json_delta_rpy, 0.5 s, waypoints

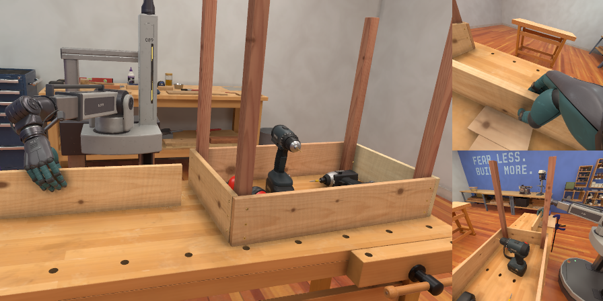R 696 -137 100, -1 43 -90, 100 2 -1, 23, tips 15 29 122, 21 67 123, 4 66 123, -13 67 119, -28 69 108. Camera 1711 -1 508, -91 30 -30, 30 95 7

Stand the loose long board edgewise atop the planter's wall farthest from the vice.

{"arm": {"position": {"x": 0.4, "y": 0.0, "z": -5.4}, "rotation": {"roll": -0.1, "pitch": 0.1, "yaw": -0.6}, "grip": 0.16, "thumb": {"thumb_x": 0.0, "thumb_y": 8.0, "thumb_z": -0.7}, "index": {"index_x": 0.0, "index_y": -2.6, "index_z": 0.1}, "middle": {"middle_x": 0.0, "middle_y": -3.2, "middle_z": -0.5}, "ring": {"ring_x": 0.0, "ring_y": -2.9, "ring_z": 0.0}, "little": {"little_x": -0.1, "little_y": -2.6, "little_z": 0.0}}}
